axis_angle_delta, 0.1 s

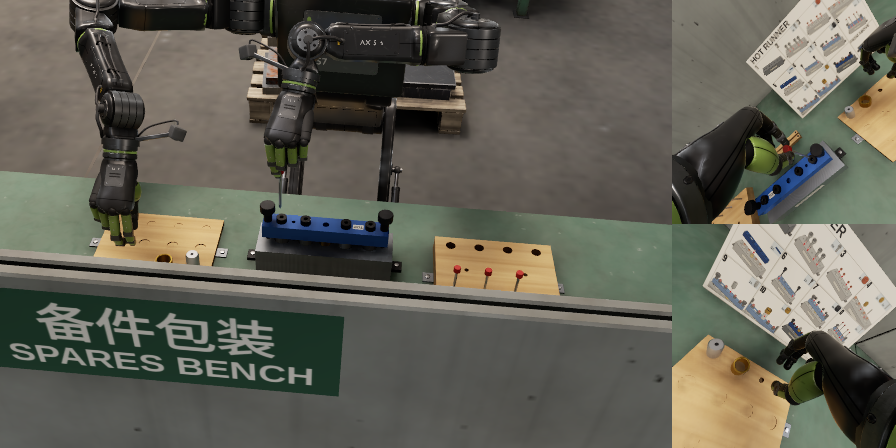R 564 -351 898, 0 0 -100, 100 1 0, 25, tips 15 27 125, 24 67 125, 6 67 125, -10 40 66, -22 39 59. L 502 -80 1028, 2 0 -100, -99 17 -2, 0, tips 15 -36 124, 16 -59 125, 6 -44 70, -10 -40 62, -20 -37 57. Base. Camera 1545 74 1869, -73 -3 -68, -8 100 4

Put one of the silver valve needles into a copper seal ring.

right position: 0.0 0.1 0.0; rotation: -0.97 0.04 0.24 0.1; gripper: 2.5; thumb: 0.0 0.0 0.0; index: 0.0 0.0 0.0; middle: 0.0 0.0 0.0; ring: 0.0 0.0 0.0; little: 0.0 0.0 0.0
left position: 0.1 0.0 -1.2; rotation: -0.93 -0.37 -0.07 0.2; gripper: 0.0; thumb: 0.1 -1.2 -0.4; index: 0.2 1.1 -0.4; middle: 0.0 0.0 0.0; ring: 0.0 0.0 0.0; little: 0.0 -0.1 0.0
